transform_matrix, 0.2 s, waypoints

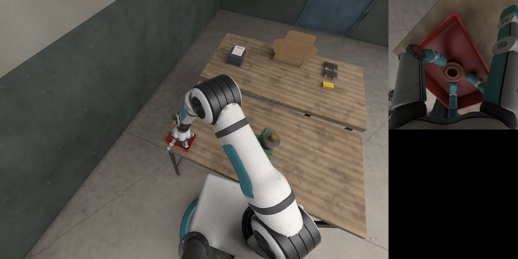R 405 440 11, 1 16 -99, -10 -98 -16, 52, tips 0 -34 134, 108 -35 133, 20 28 134, -20 28 135, -106 -35 135. Camera 5 212 923, 47 16 -87, 33 -94 0
matrix: 0.995 -0.100 0.015 0.405 -0.101 -0.982 0.158 0.440 -0.001 -0.159 -0.987 0.011; gripper: 0.052; thumb: 0.000 -0.034 0.134; index: 0.108 -0.035 0.133; middle: 0.020 0.028 0.134; ring: -0.020 0.028 0.135; little: -0.106 -0.035 0.135

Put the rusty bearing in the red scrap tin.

gripper: 0.053; thumb: 0.000 -0.034 0.135; index: 0.113 -0.037 0.129; middle: 0.021 0.028 0.135; ring: -0.021 0.028 0.136; little: -0.112 -0.036 0.130
